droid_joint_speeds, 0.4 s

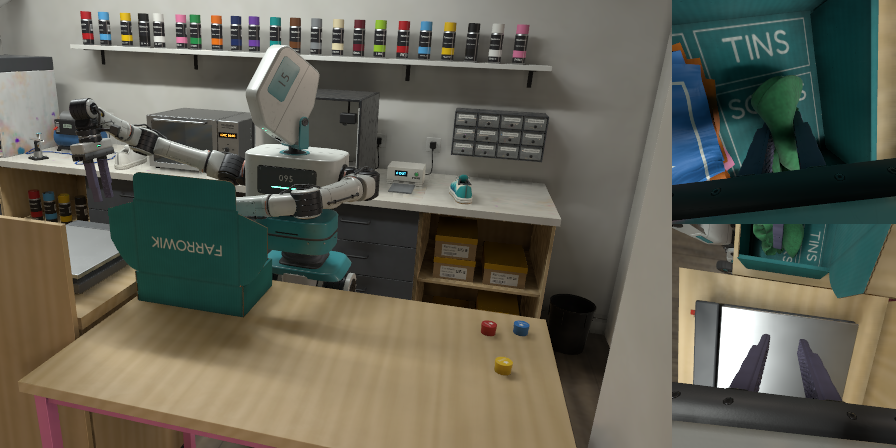R joints 136 68 -111 72 -72 115 -84, 416 -488 282, 0 14 -99, 100 2 0, 40. L joints 91 -16 -99 74 -86 61 89, 366 -249 28, 0 -35 -94, -1 -94 35, 24. Torso joints 328. Base. Camera 1747 619 747, -91 -25 -32, -28 96 4

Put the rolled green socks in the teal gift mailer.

[0.00, 0.00, 0.00, 0.00, 0.00, 0.00, 0.00, 0.69, 0.01, 0.01, 0.01, 0.02, 0.00, 0.00, -0.01, 0.63, 0.000, 0.000, 0.000, 0.000]
